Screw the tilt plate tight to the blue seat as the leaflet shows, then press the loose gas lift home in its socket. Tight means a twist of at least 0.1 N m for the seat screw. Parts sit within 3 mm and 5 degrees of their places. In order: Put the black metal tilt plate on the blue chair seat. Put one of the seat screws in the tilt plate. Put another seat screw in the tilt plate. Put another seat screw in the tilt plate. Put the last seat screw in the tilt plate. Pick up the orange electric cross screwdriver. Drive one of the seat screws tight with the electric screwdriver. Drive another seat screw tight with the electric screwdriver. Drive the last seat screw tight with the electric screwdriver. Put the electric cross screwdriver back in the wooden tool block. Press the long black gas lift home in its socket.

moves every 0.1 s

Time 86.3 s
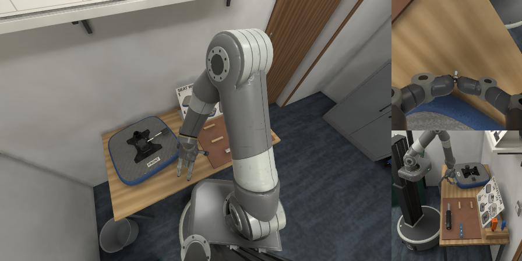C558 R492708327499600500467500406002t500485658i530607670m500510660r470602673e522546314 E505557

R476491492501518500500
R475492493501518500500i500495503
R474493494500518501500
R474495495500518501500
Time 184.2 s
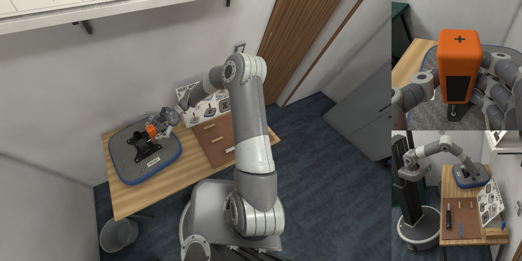C558 R445676352426542448443501582035t500470675i530528678m500529678r470529678e536572339 E505557

hold
hold
R501506500
hold
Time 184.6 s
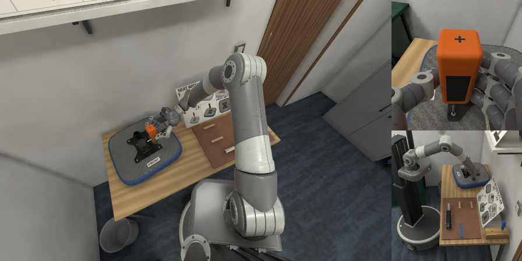C558 R445677352426542448443501582035t500470675i530528678m500529678r470529678e536572339 E505557

hold
hold
hold
R500505499
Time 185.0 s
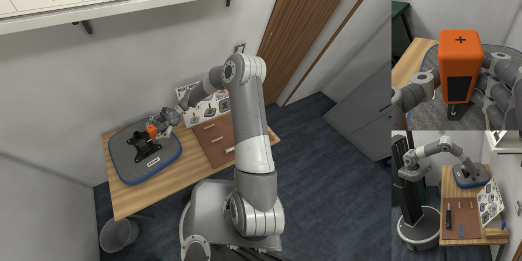C558 R445677352426543447442501582035t500471674i530528678m500529678r470530679e536572339 E505557

hold
Ri500483494m500482494r500480493
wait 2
Rt500525491
hold
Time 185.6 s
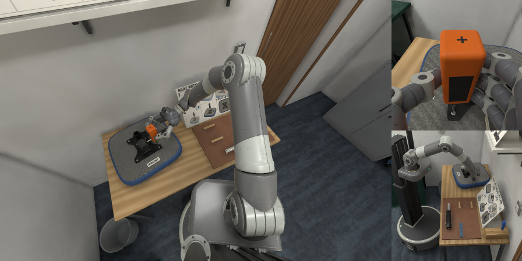C558 R445677352427542447442501581035t500471674i530529679m500530678r470531679e536573339 E505557

hold
hold
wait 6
R501505500500501500500
R501504500500500500500
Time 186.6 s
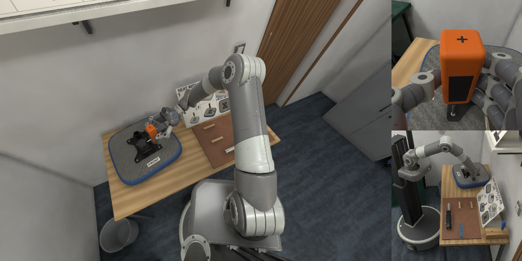C558 R445677352427542447441500581035t500471674i530529679m500530678r470530679e536573339 E505557

R502503500500499499500
R502502499500498499500
R502500499500497500500
R501499500500497501500
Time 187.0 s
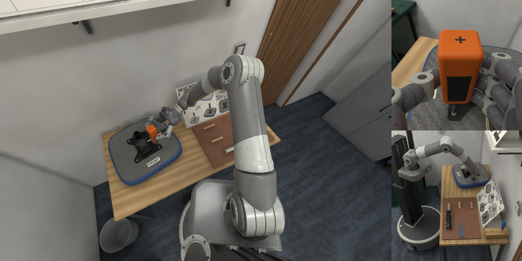C558 R445677352429542443438500578036t500470675i530528678m500529678r470530678e535573340 E505557

R501496500
R501493499
R500491499500500500500
R501493500
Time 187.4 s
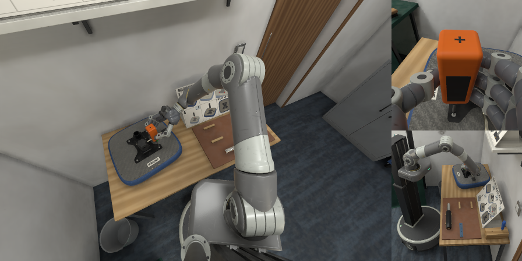C558 R445674352430542443437500578036t500470675i530528678m500529678r470529678e536573339 E505557

R502495502500501500500
R505494504500502500500
R513492509500504500500
R522491515500507500500
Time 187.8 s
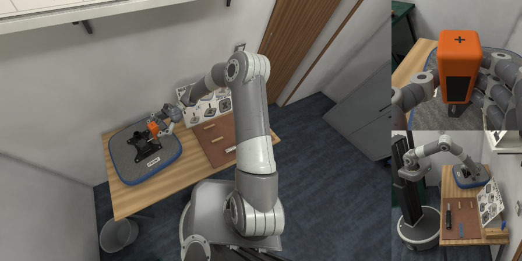C558 R449672355427542446441500581036t500470675i530528678m500529678r470529678e538570338 E505557

R531492522500510500500
R538494527499513500500
R542494530500514500500
R543495531500514500500e524493493
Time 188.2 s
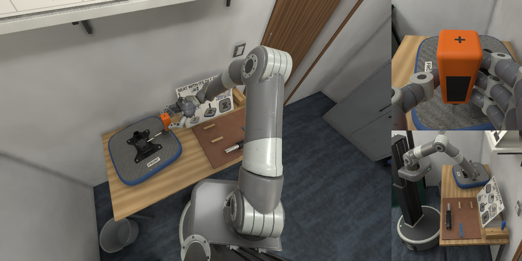C558 R466669367418543462458500591036t500470675i530528678m500529678r470529678e549566335 E505557

R543496531500515500500e522494493
R542496531500515501500e522495494
R542495530500515501500e522496494
R542495530500514500500
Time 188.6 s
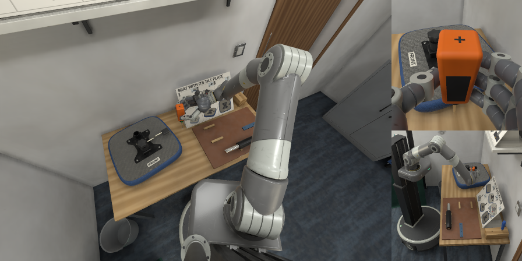C558 R485667382411542482480500598036t500470675i530528678m500529678r470529678e559563332 E505557

R542495530500514500500
R541495531500515500500
R542496531500515500500
R542497531500515500500
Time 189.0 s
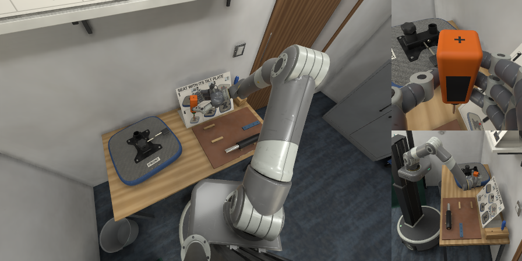C558 R503666396409542502502500600036t500470675i530528678m500529678r470529678e567563329 E505557

R542498531500515500500
R542498530500515500500
R541499530500515500500
R541499531500515500500
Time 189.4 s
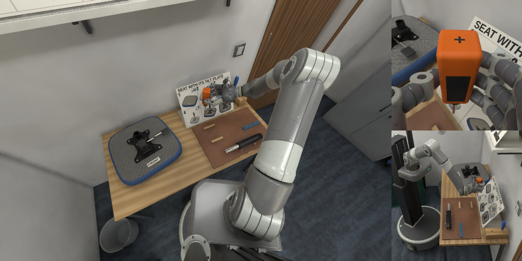C558 R522665410412542522525501597036t500470675i530528678m500529678r470529678e573564328 E505557

R541499531501515500500
R541499531501515500500
R541500530500515500500
R541499531500516500500
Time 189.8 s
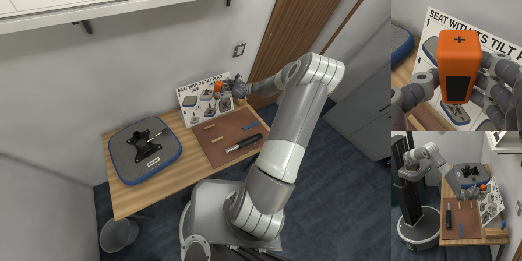C558 R541665425419542541546501589036t500470675i530528678m500529678r470529678e578567328 E505557

R541499531500516499500
R541500531500515499500
R540499531501515500500e503508504
R541499531501516500500
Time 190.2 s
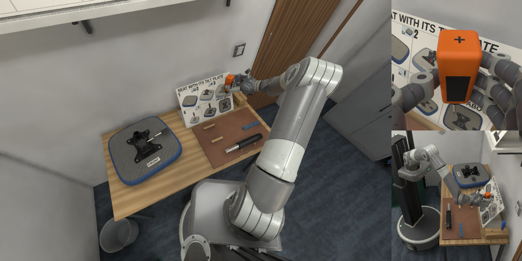C558 R559665439431542558565501576036t500470675i530528678m500529678r470529678e581570329 E505557

R540500531500516500500
R540500531500516499500
R540502531501516499500
R539504531501515500500
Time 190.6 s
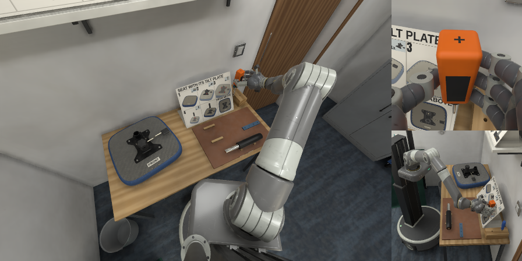C558 R578666453446542573580501560036t500470675i530528678m500529678r470529678e583575331 E505557

R537508529500515500500
R533511526500514499500
R524512520501511499500
R516511514501508499500
